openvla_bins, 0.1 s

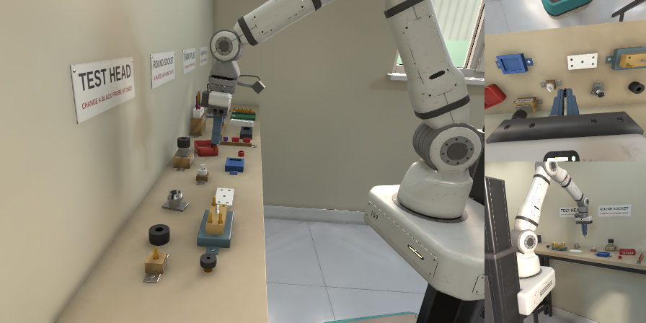R -67 -59 834, -15 93 34, -4 34 -94, 5. Base. Camera 378, 5 -94 -35

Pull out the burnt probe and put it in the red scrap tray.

125 122 145 128 129 130 1 128 128 128
